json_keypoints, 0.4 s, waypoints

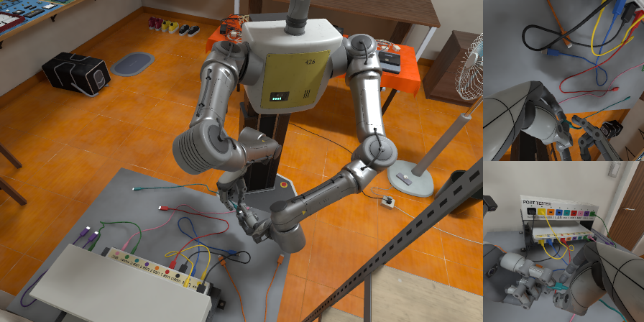R 402 -255 116, 43 9 -90, 33 -94 7, 10, tips 15 31 134, 17 67 135, 7 47 80, -11 43 71. L 415 -245 113, -92 -39 -1, -6 13 99, 0, tips 18 -43 122, 19 -62 124, 7 -49 68, -11 -47 60. Base. Camera 879 -369 923, -63 17 -76, 21 98 4
{"right": {"points": [349.4, -265.7, 223.1, 396.6, -241.1, 114.5, 406.4, -269.3, 116.5], "thumb": [15.3, 30.7, 133.6], "index": [17.1, 66.7, 134.8], "middle": [6.8, 46.9, 79.9], "ring": [-11.2, 43.3, 70.7]}, "left": {"points": [525.6, -197.8, 114.2, 414.6, -243.7, 123.3, 415.8, -246.2, 103.5], "thumb": [18.4, -42.8, 122.2], "index": [19.0, -61.7, 123.7], "middle": [7.2, -49.0, 67.8], "ring": [-11.0, -46.8, 60.5]}, "base": [0.0, 0.0, 0.000]}

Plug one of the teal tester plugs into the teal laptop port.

{"right": {"points": [351.8, -266.7, 223.7, 397.7, -242.4, 114.7, 407.6, -267.3, 116.7], "thumb": [15.5, 33.7, 134.1], "index": [16.6, 67.6, 135.0], "middle": [6.8, 46.9, 79.6], "ring": [-10.2, 43.3, 71.7]}, "left": {"points": [525.5, -197.6, 114.3, 414.5, -243.5, 123.4, 415.8, -246.0, 103.6], "thumb": [19.3, -53.6, 118.2], "index": [20.7, -50.8, 118.1], "middle": [7.3, -49.1, 67.9], "ring": [-11.0, -46.9, 60.5]}, "base": [0.0, -0.1, 0.000]}
